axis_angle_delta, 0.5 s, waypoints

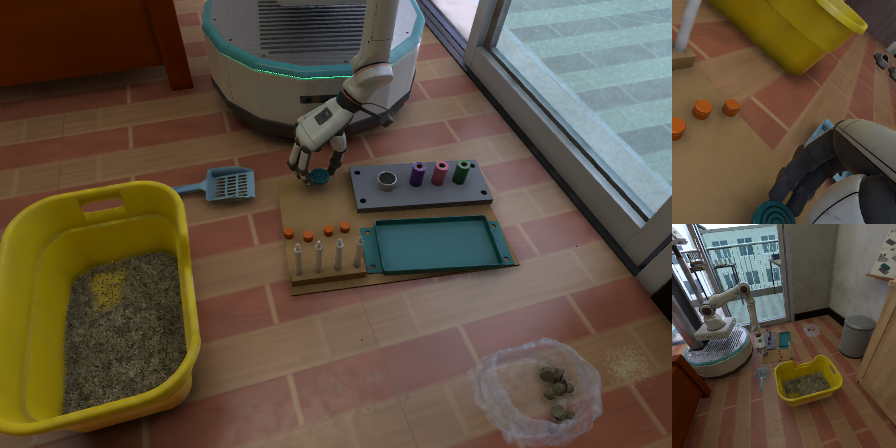R 452 -34 53, -1 -1 -100, 29 -96 1, 43, tips 22 34 177, 34 100 178, 9 98 178, -14 57 87, -30 57 79. Base. Camera 1289 -137 895, -61 11 -78, 14 99 4

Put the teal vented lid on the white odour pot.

position: 2.2 8.8 2.0; rotation: 0.01 0.00 1.00 21.1; gripper: 2.9; thumb: 0.1 1.3 -0.3; index: -0.1 -0.8 -0.2; middle: 0.0 -0.6 -0.2; ring: -0.1 0.2 -0.8; little: 0.0 0.2 -0.6
base: 0.1 0.0 0.0
